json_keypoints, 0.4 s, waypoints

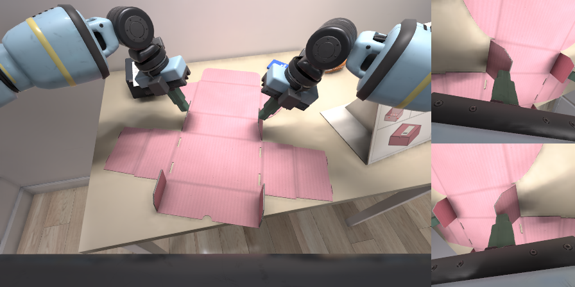R 552 -123 876, 6 37 -93, -14 -92 -38, 0. L 582 83 875, -6 -37 -93, -14 -92 38, 0. Base. Head 0 56. Camera 193 0 1274, 56 0 -83, 0 -100 0
{"right": {"points": [545.5, -167.8, 987.1, 553.9, -114.1, 879.6, 551.1, -132.4, 872.1]}, "left": {"points": [589.1, 127.4, 986.6, 580.2, 73.8, 879.1, 583.1, 92.1, 871.6]}, "base": [0.0, 0.0, 0.000], "head": [-0.001, 0.976]}

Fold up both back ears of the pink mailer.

{"right": {"points": [548.3, -146.8, 960.8, 556.8, -90.1, 854.9, 554.0, -108.3, 846.9]}, "left": {"points": [586.0, 106.9, 959.7, 576.5, 50.2, 853.8, 579.3, 68.3, 845.8]}, "base": [-0.2, 0.1, 0.000], "head": [0.001, 0.977]}
